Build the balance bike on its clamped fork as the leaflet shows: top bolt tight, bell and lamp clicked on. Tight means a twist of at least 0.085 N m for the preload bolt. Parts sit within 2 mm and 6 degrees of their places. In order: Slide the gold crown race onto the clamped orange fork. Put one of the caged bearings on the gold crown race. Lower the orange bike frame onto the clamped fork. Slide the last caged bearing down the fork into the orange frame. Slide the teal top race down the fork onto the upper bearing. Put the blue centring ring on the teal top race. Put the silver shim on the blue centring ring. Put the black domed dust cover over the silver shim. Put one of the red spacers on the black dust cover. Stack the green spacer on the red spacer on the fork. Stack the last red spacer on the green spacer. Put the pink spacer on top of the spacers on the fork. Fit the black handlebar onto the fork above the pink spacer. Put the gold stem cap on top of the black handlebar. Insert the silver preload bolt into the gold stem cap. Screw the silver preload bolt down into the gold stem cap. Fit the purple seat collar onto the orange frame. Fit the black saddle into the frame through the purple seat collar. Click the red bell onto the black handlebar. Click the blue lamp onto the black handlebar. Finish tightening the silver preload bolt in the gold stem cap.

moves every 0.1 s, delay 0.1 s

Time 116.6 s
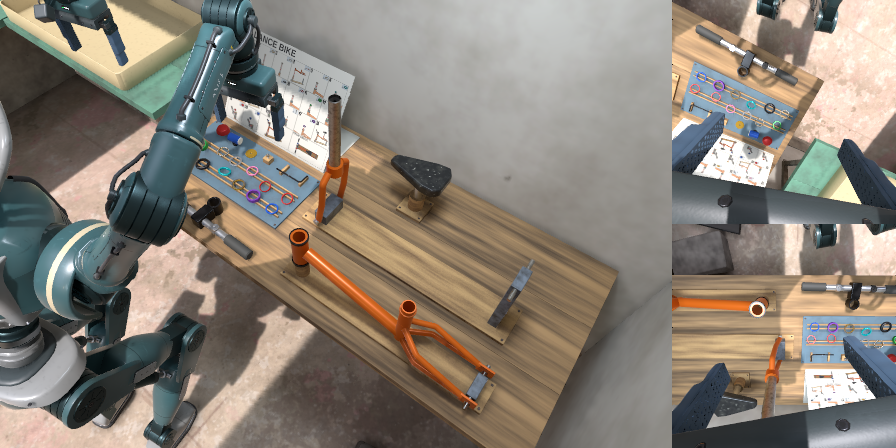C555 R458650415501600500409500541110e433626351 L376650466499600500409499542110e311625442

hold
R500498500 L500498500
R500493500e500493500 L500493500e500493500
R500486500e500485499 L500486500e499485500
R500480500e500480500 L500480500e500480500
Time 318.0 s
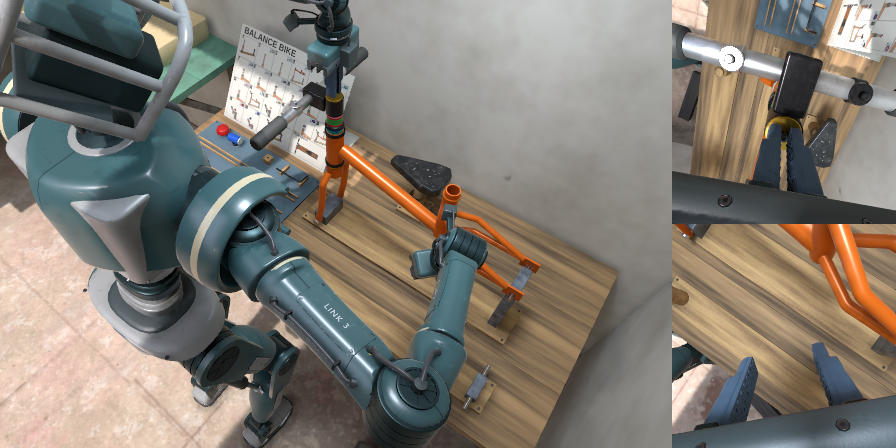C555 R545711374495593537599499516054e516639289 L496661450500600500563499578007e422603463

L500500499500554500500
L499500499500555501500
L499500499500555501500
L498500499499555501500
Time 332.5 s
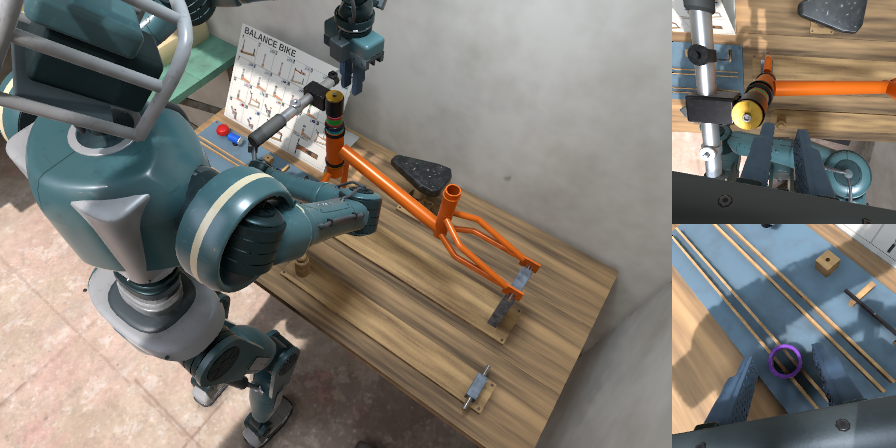C555 R440757468479581554593499537054e506687394 L505653443500600500573500432020e432610456

R500505501e498502499
Re501500499 L500500500
hold
R500501500
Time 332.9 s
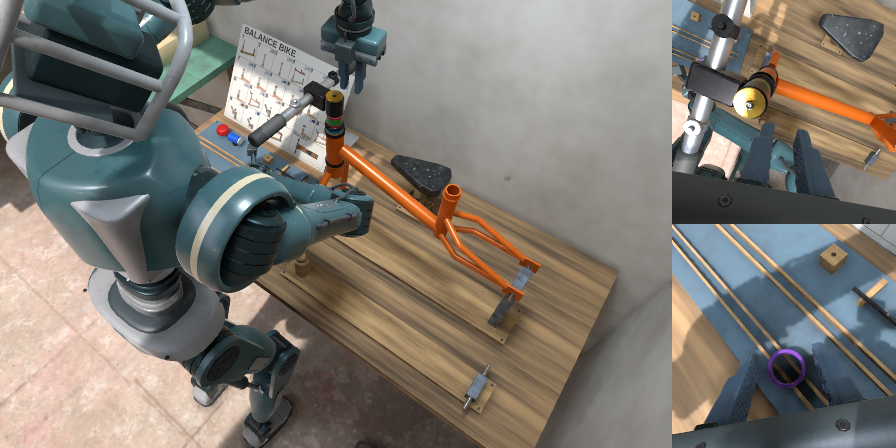C555 R440761470479581554593499537054e504689394 L505653443500600500588500453020e432610456

R499508500500500501500
R499515500
R499515500
R499513499
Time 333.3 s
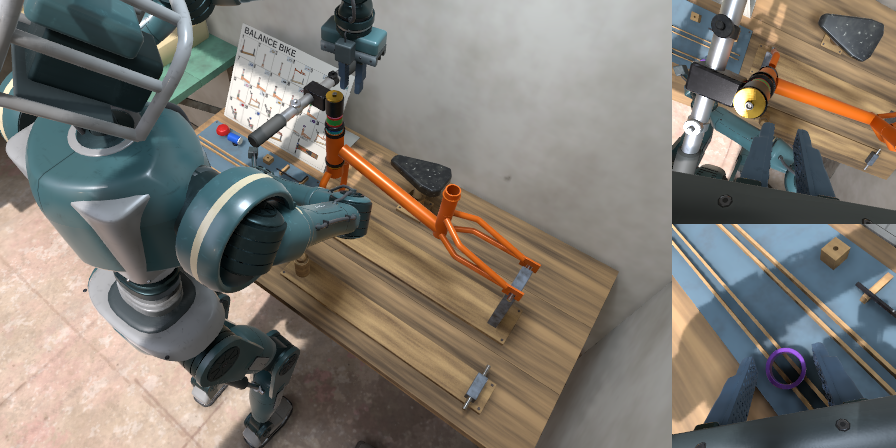C555 R440764470478581554593500537054e502690394 L505653443500600500588500453020e432610456

R500507499
R500502500
hold
hold
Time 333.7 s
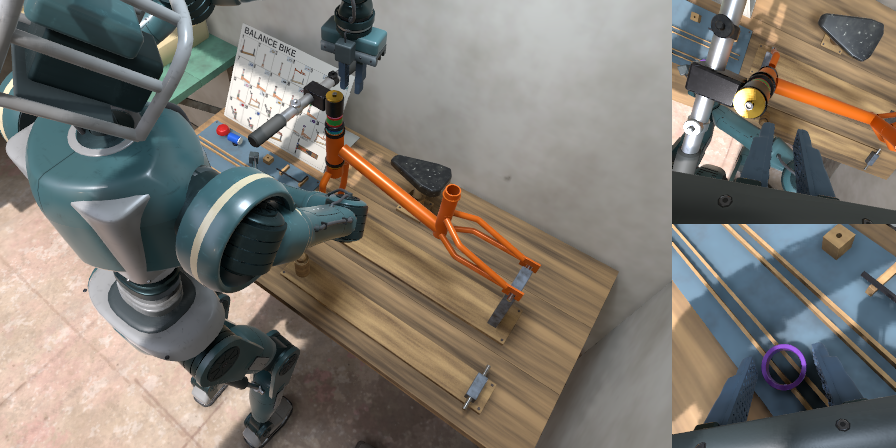C555 R439767470478581554593500537054e501692393 L505653443500600500588500453020e432610456

R500500500500500500481
hold
hold
hold
hold
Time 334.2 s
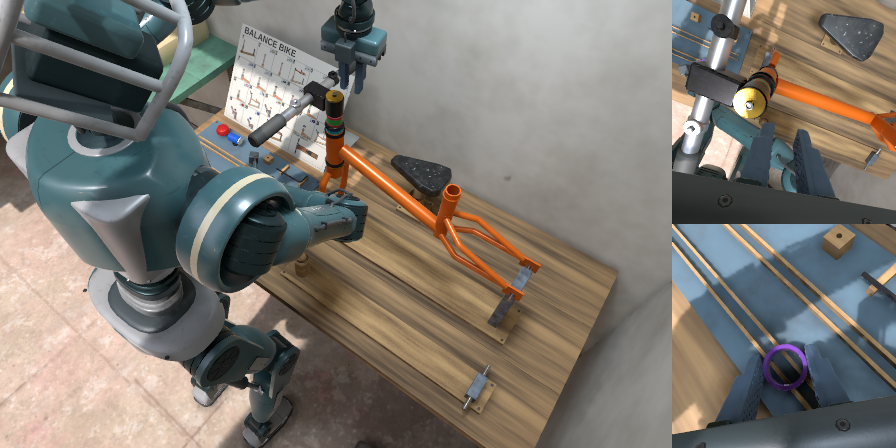C555 R439767470478581554593500537041e501692393 L505653443500600500588500453020e432610456

R500500500500500500494
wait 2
R501484499
R503469496e517486501
R513467485e527483493
R522473471e535485481
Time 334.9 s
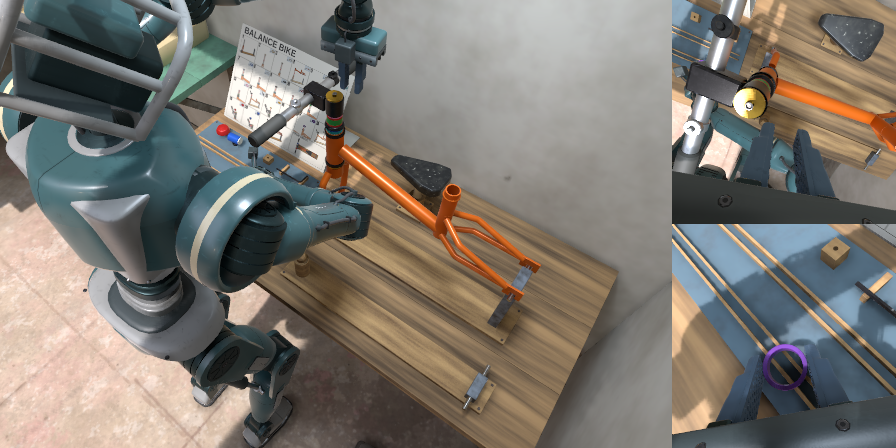C555 R440763469478581554593500537040e504689393 L505653443500600500588500453020e432610456

R529479463499500500500
R531484460
R533485459499500499500
R533485460498500499500e532482463
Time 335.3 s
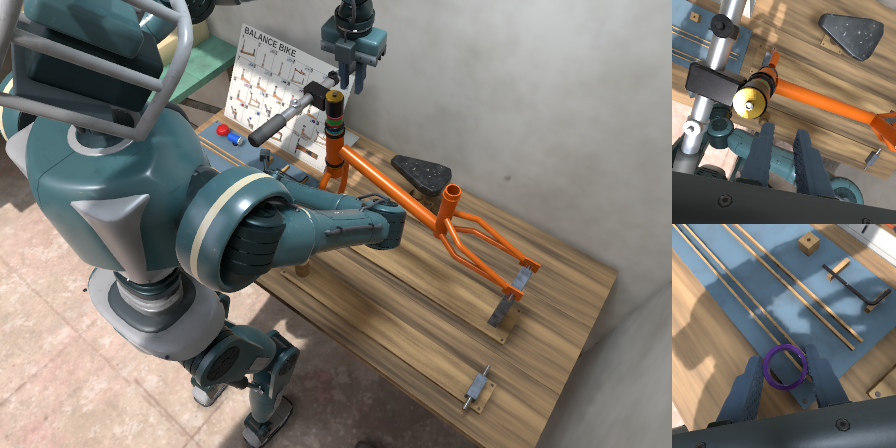C555 R449751456478581554593500537040e520683382 L505653443500600500588500453020e432610456

R535485461e530477462
R536486462498500500500e528474459
R538485464496502499500e524472460
R540484465494504498500e520470462
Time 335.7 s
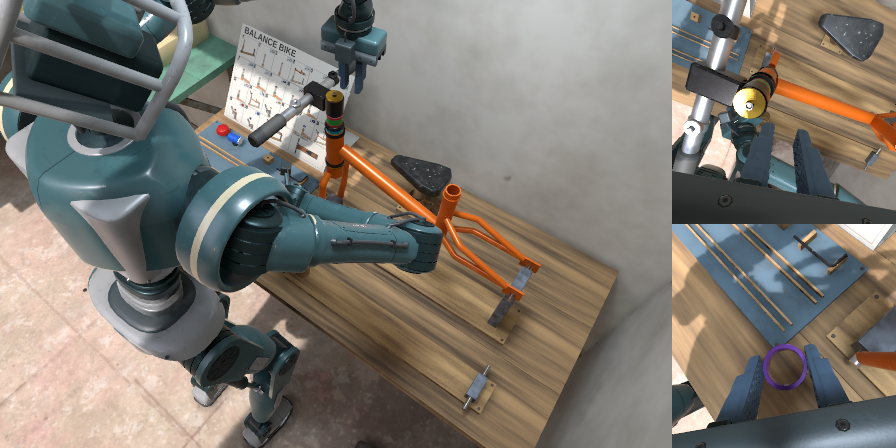C555 R466744437479583552593500537040e533674364 L505653443500600500588500453020e432610456

R541483468493505497500e516468464
R543483470492505497500
R544482472492505497500
R543481472492505498500
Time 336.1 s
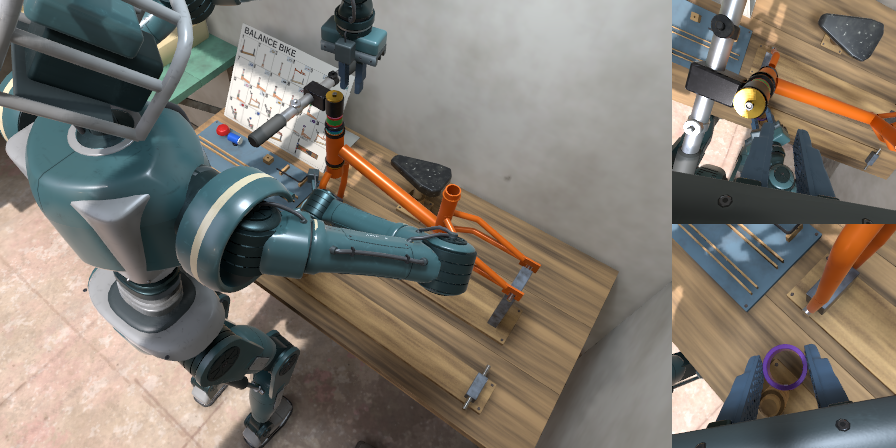C555 R484736422485588545595500530040e540660347 L505653443500600500588500453020e432610456

R542478473492506498500
R542475475493506497500
R541471478496508498500
R539469480498510499500
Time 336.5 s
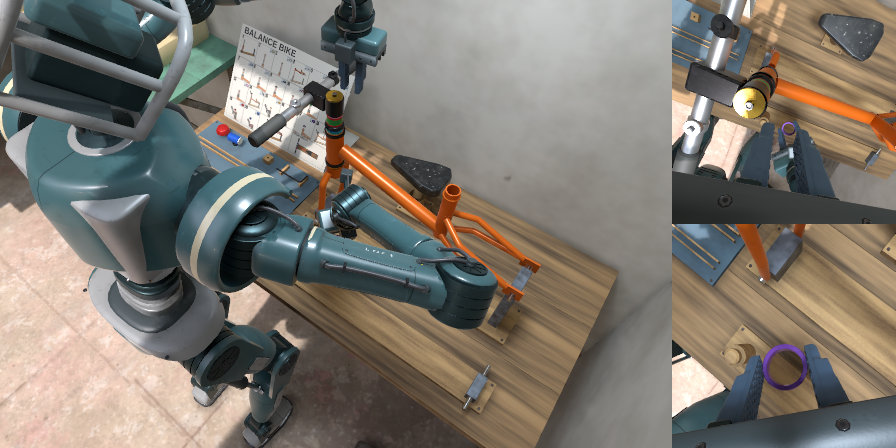C555 R502726409492593536598500522040e539648328 L505653443500600500588500453020e432610456

R537466482500511499500
R537463484502512500500
R536462485502512500500
R535461485502512500500
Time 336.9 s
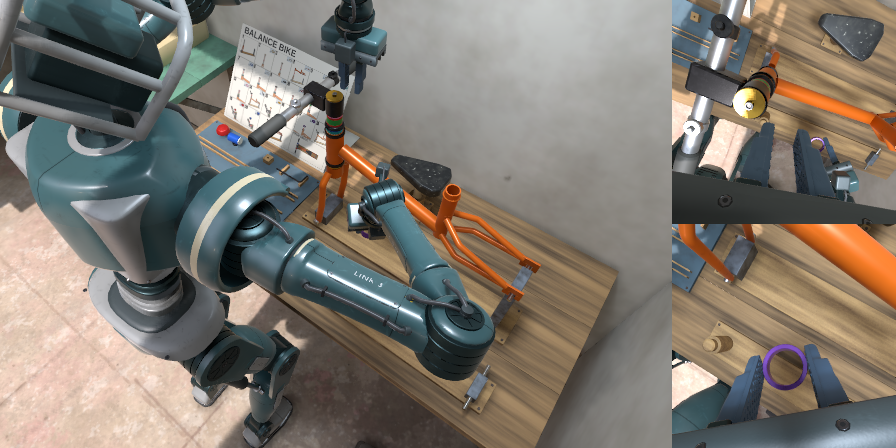C555 R518711401498593537600500505040e532642309 L505653443500600500588500453020e432610456

R534460486502511499500
R534460487502512499500e484502481
R535462492503514500500e490503489
R537466500504516499500e498503498
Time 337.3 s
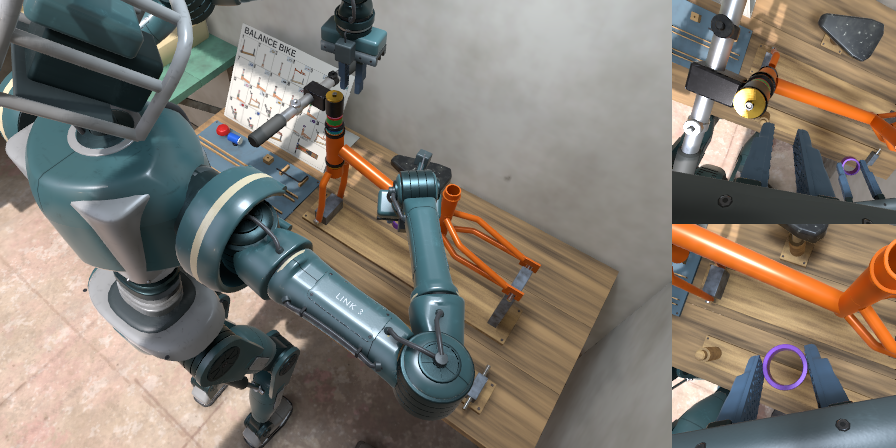C555 R533693394506591540599499488040e524641297 L505653443500600500588500453020e432610456

R535475510505516498500
R531484519507517497500
R529489525507517497500
R526493526507516497500
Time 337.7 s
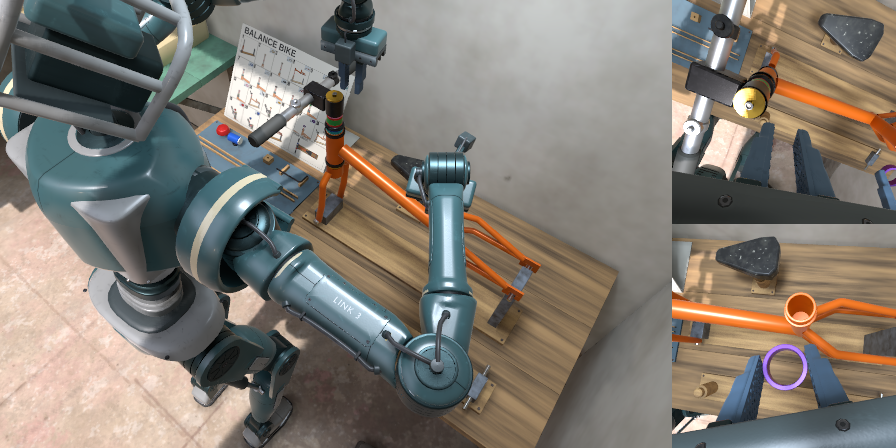C555 R546682396516589544594500467040e525641299 L505653443500600500588500453020e432610456

R520498520506512497500
R512501513504508498500
R506501507502504499500
hold
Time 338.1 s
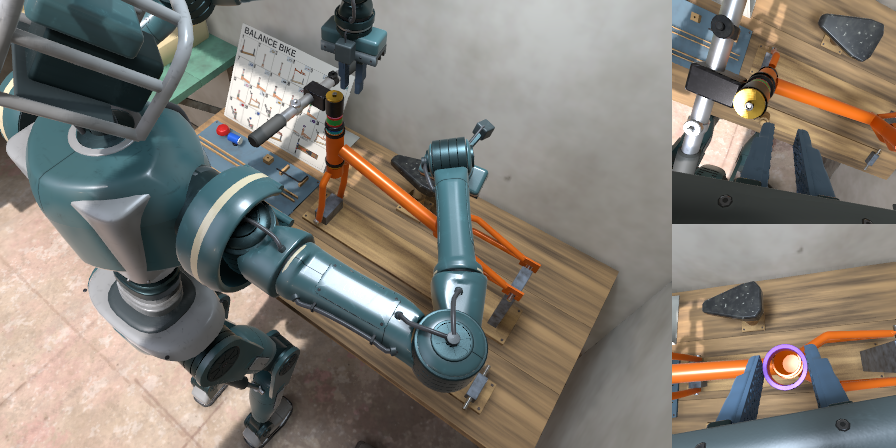C555 R557679406529583547585500447040e530640306 L505653443500600500588500453020e432610456

hold
hold
hold
R499502500501500500500
R499505500502500500500
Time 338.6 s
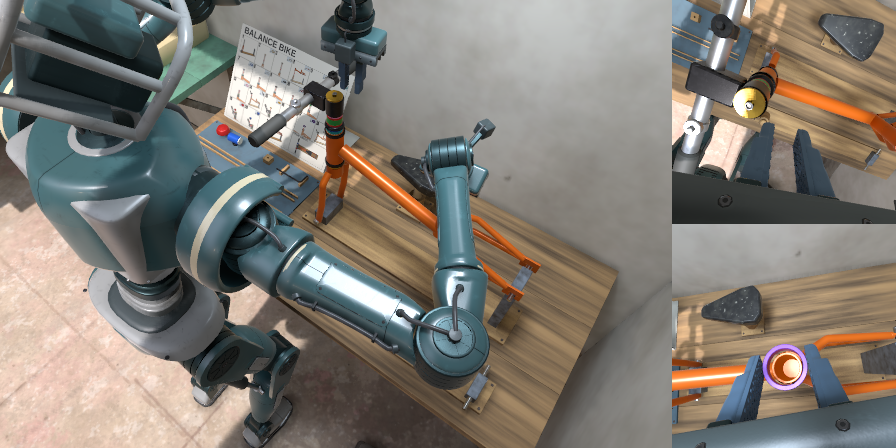C555 R558680406530583547584500446040e530640306 L505653443500600500588500453020e432610456

R499506500503500501500
R500506499
R500506500501500500500
R500506500
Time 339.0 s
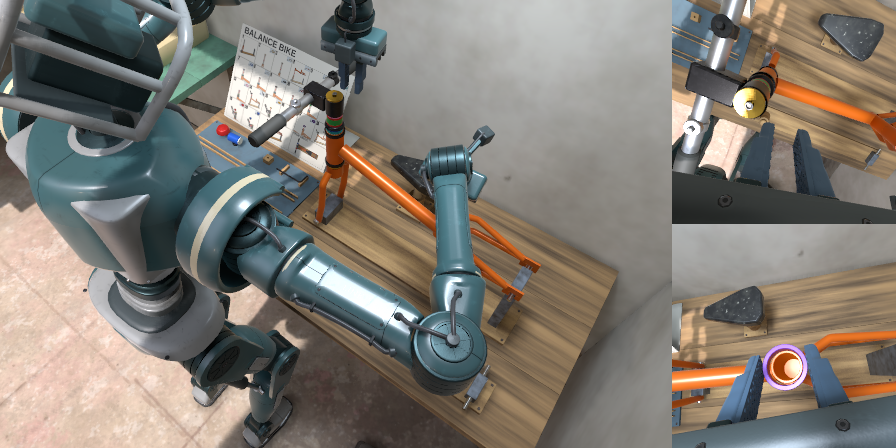C555 R558682406530581550584502446040e529640305 L505653443500600500588500453020e432610456

R499505500
hold
R500500500
hold
R500500500
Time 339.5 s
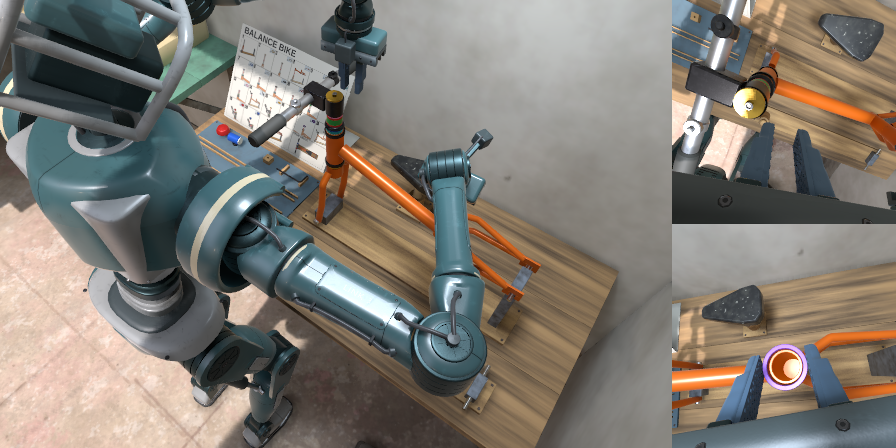C555 R557684406530581550584502446040e529640305 L505653443500600500588500453020e432610456

R500504500
R500508500
R500506500
hold
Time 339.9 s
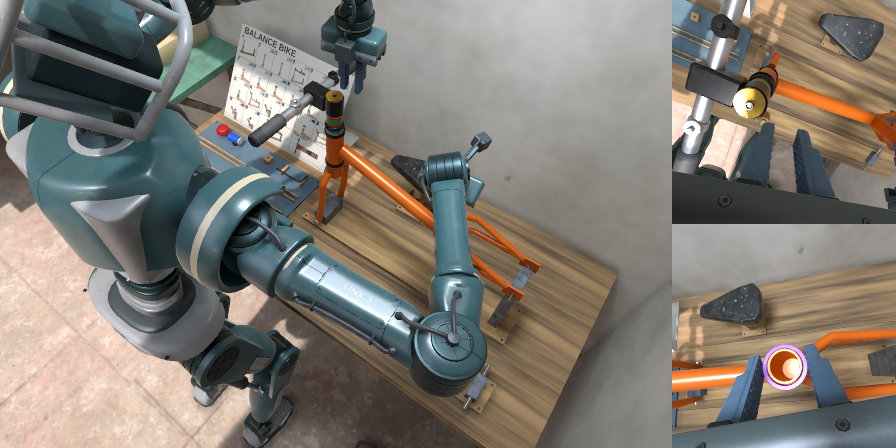C555 R558686406530581550584502446040e529640305 L505653443500600500588500453020e432610456

hold
hold
R499501500500500500512
hold
hold
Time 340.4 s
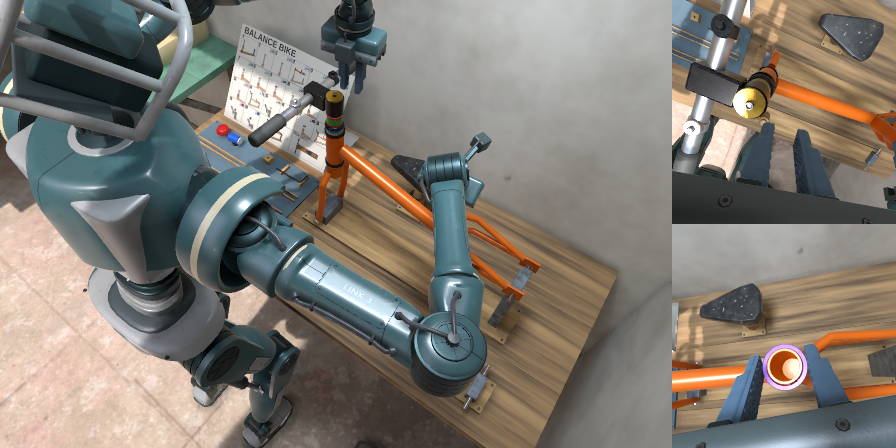C555 R557686406530581550584502446045e529640305 L505653443500600500588500453020e432610456

hold
R501497500
R499484498
R498470497500501501540
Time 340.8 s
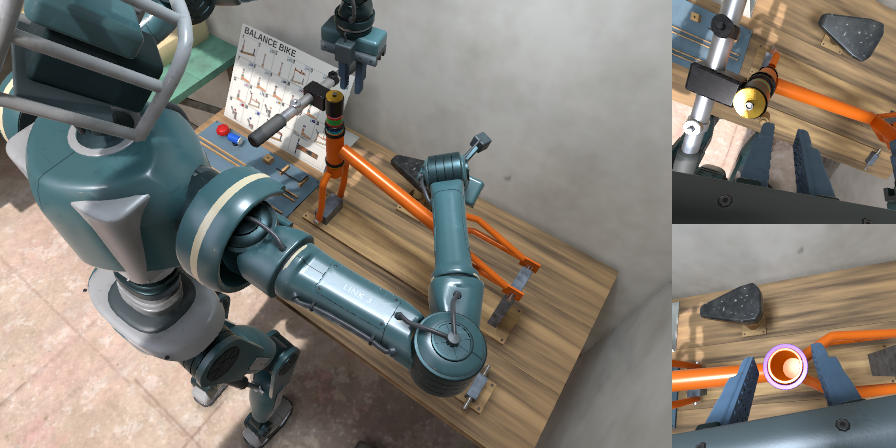C555 R557686406530581550584502446052e529640305 L505653443500600500588500453020e432610456

R500468502499504502540
R504474509498508503540
R506486512496512504540
R506495511495515506500
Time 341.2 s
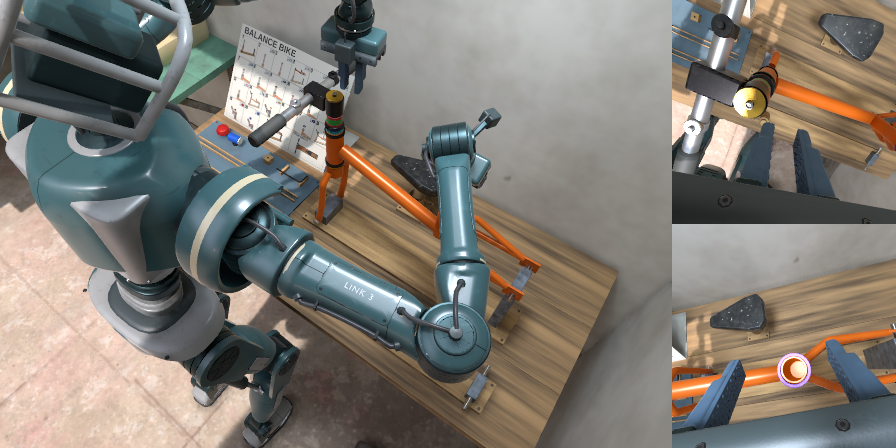C555 R558672408531583546579504439084e531639308 L505653443500600500588500453020e432610456

R506499512495517507500
R506500514495517507500e512490532
R507501515495517506500
R508502515495517506500
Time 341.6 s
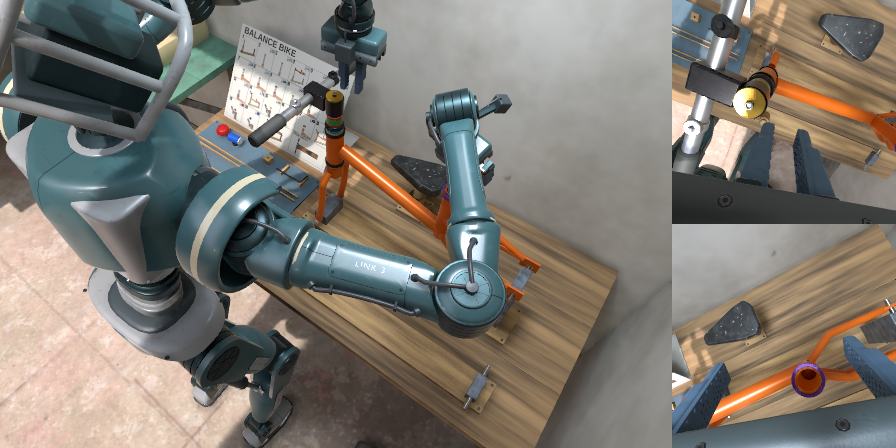C555 R561672413532590531560506421110e538636321 L505653443500600500588500453020e432610456

R507504515495517506500
R506504515495516506500
R506505515495516507500
R505506514495517507500
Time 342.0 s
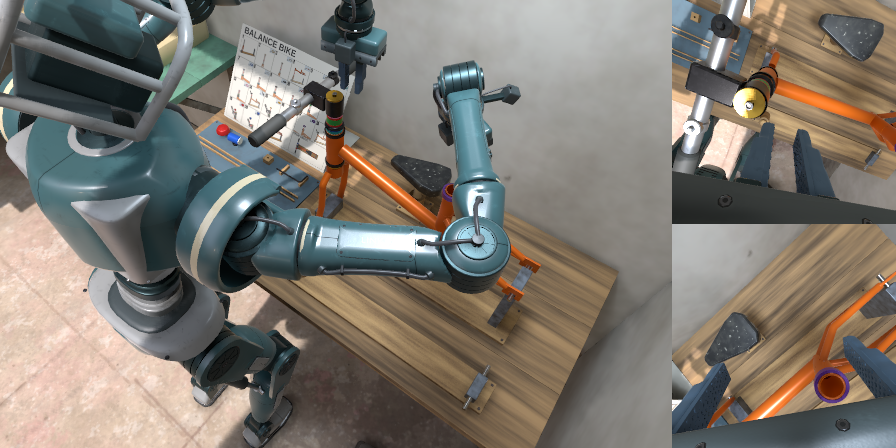C555 R564673420528594516537505407110e541633336 L505653443500600500588500453020e432610456

R504508512495517506500
R503510512495517506500
R503513514497517506500
R503517516499517505500
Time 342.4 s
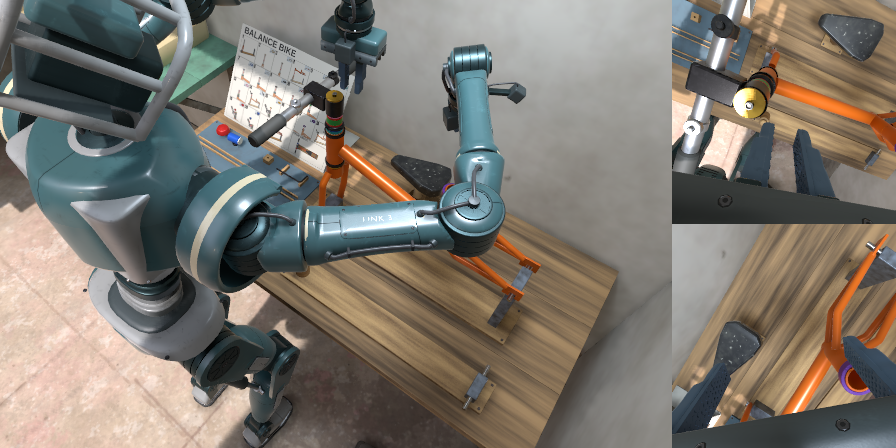C555 R566677426521598503511501401110e542632349 L505653443500600500588500453020e432610456

R503521515501518505500
R502524514501518505500
R500527513501518505500
R499528512501518504500
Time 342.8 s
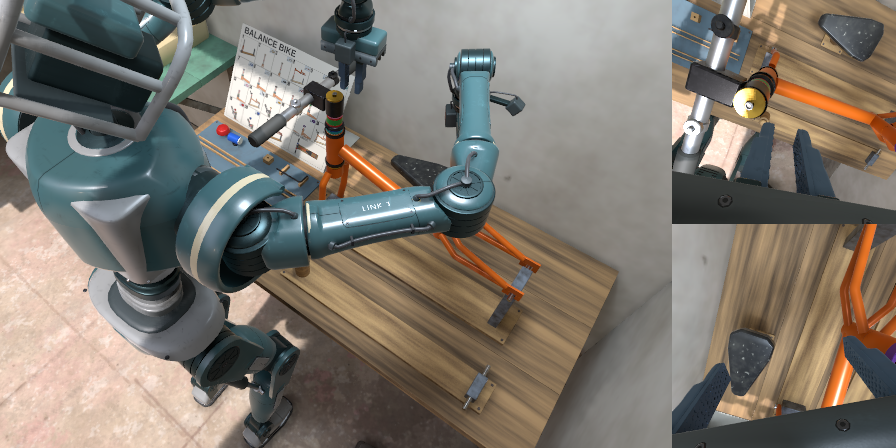C555 R567686432514599499487501401110e542635360 L505653443500600500588500453020e432610456

R499528511501518504500e497510516
R498528510501517504500e497509514
R498531509502517504500
R498534508502515504500
